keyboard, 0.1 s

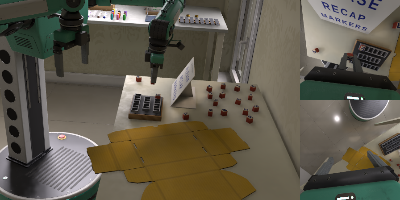R -207 480 1107, 0 100 0, 47 0 88, 110. L 51 656 1433, -5 100 8, 4 8 -100, 19. Base. Camera 754, 3 47 88, 100 -6 0

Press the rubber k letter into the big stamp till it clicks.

L> a8 r1 s11 i1 q10 x19
